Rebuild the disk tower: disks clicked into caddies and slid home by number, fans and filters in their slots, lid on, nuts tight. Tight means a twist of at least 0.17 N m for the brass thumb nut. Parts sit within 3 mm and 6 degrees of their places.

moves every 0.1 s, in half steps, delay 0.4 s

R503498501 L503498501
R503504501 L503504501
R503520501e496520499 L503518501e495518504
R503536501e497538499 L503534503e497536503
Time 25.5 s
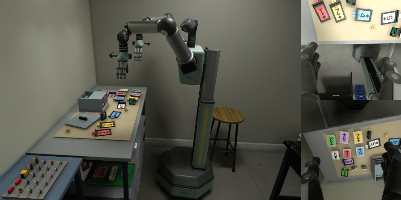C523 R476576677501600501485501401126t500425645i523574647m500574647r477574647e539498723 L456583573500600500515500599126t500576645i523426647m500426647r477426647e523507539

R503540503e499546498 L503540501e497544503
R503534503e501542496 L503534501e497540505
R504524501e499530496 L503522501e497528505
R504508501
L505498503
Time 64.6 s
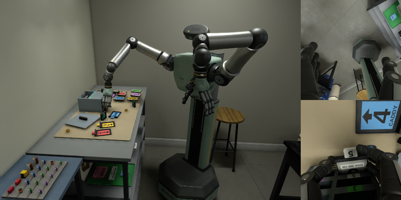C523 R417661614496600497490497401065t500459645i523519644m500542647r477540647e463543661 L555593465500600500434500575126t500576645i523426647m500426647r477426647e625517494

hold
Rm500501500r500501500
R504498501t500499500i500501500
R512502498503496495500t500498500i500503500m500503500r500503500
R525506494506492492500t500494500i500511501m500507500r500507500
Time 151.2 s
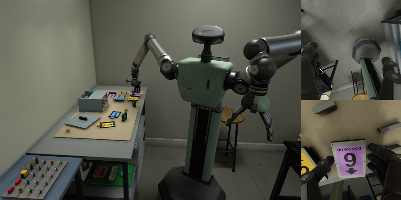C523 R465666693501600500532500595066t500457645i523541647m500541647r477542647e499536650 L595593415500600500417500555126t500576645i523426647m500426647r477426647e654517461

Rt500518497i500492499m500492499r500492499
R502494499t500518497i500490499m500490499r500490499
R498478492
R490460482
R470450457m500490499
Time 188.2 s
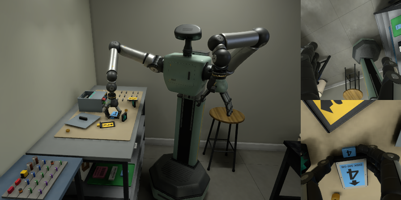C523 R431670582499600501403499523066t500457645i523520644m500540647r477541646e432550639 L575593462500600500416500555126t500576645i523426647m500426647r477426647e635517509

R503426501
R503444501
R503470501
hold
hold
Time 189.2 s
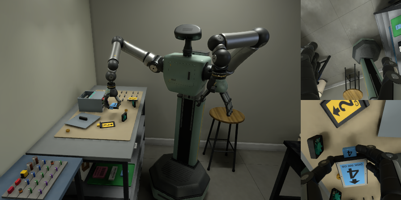C523 R431650582499600500403499523065t500458644i523518644m500541647r477540646e436542647 L575593462500600500416500555126t500576645i523426647m500426647r477426647e635517509

hold
R503498501
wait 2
B502502498
B507510493
B514521485
B521531478
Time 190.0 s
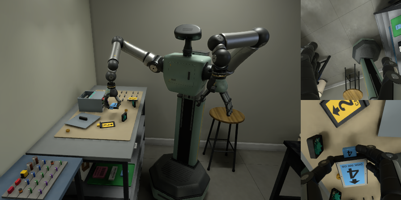C523 R431650583499600500403499523065t500458644i523518644m500541647r477540646e436542647 L575593462500600500416500555126t500576645i523426647m500426647r477426647e635517509

B527540472
B532546468
B535549465
B536551463
B536551463
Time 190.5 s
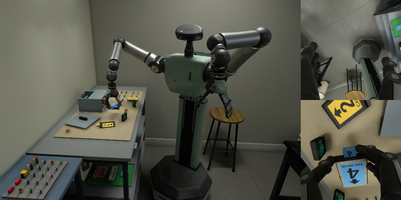C523 R433650580499600500404499527065t500458644i523518644m500541647r477540646e441541643 L572592454500600500419500558126t500576645i523426647m500426647r477426647e634517497

B533547466
B530542469
B525535474
B518526481
B511516489
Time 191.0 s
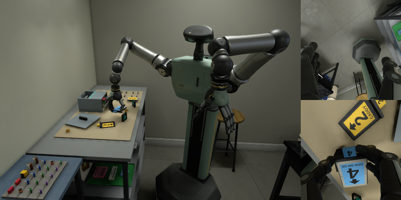C523 R441650567499600501408499540065t500458644i523518644m500541647r477540646e458542630 L562593423500600500427500569126t500576645i523426647m500426647r477426647e629517459

hold
hold
hold
hold
hold
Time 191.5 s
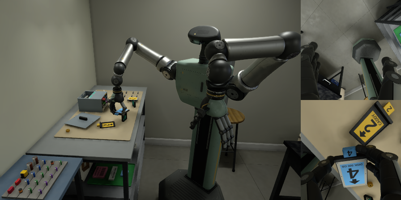C523 R445650558499600501412499547065t500458644i523518644m500541647r477540646e467542620 L554594404500600500433500575126t500576645i523426647m500426647r477426647e623517435

hold
hold
hold
hold
hold
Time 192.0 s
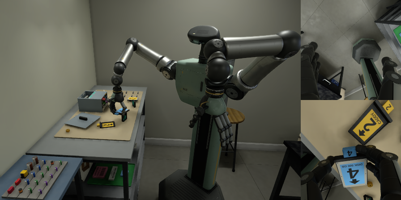C523 R445650559499600501412499547065t500458644i523518644m500541647r477540646e467542620 L553593406500600500434500575126t500576645i523426647m500426647r477426647e623517435

R500488521500530500500
R499476542498560501500
R497470558497580503500
R497468566499590503500e536506556
R499466570498596501500e547476542
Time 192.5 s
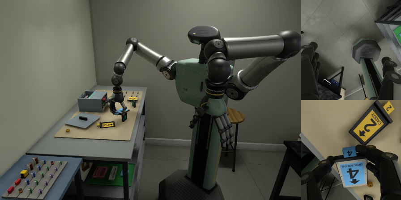C523 R445650559499600501412499547065t500458644i523518644m500541647r477540646e467542620 L553593406500600500433500575126t500576645i523426647m500426647r477426647e623517435

R498464568498596501500e550474539
R498468568498596501500e552468532
R496474568496596501500e553470530
R495476573496598501500
R497480572497596499500
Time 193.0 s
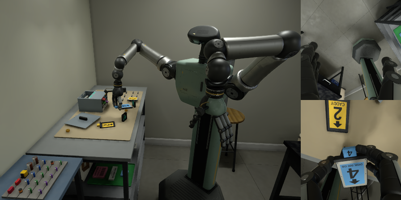C523 R444643574498600499467500594065t500458644i523518644m500541647r477540646e476544636 L553593406500600500434500575126t500576645i523426647m500426647r477426647e623517435

R497484572497596499500
R497488572496596499500
R497492572496594499500
R498494574496596499500
R497498572496594499500
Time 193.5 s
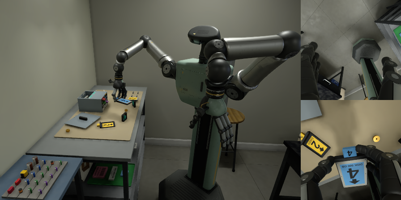C523 R442637592497600498555503583065t500458644i523518644m500541647r477540646e491539646 L553593406500600500433500575126t500576645i523426647m500426647r477426647e623517435

R499502570496594499500
R497508566496596499500
R496514562496594499500
R497524558493596498500i500494499m500472494
R500532552493596498500
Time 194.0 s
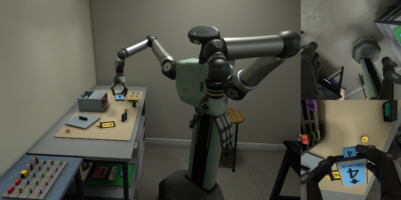C523 R440636612496600497600504508065t500458644i523518644m500541647r477540646e503538652 L553593406500600500433500575126t500576645i523426647m500426647r477426647e623517435

R501544544495594497500
R501552535496592499500
R501552529494584500500
R501544523494570500500
R502524514497540499500
